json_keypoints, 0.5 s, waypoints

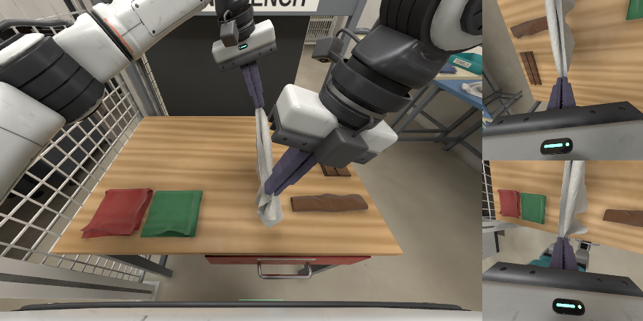R 305 -59 1122, 3 30 -95, 1 -95 -30, 3. L 573 -51 1140, 10 -31 -94, -1 95 -32, 2. Base. Head 0 49. Camera 148 0 1372, 66 0 -75, 0 -100 0
{"right": {"points": [301.2, -95.1, 1236.8, 304.5, -47.9, 1125.9, 304.7, -69.4, 1119.0]}, "left": {"points": [561.1, -13.0, 1253.0, 573.0, -40.0, 1136.1, 573.2, -61.2, 1143.2]}, "base": [0.0, 0.0, 0.000], "head": [-0.001, 0.850]}

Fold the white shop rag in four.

{"right": {"points": [299.8, -40.7, 1182.9, 304.1, -1.2, 1069.1, 304.3, -23.6, 1063.6]}, "left": {"points": [561.4, 24.6, 1221.8, 571.8, 4.4, 1103.5, 571.9, -17.0, 1109.2]}, "base": [-0.1, 0.0, 0.000], "head": [-0.001, 0.849]}
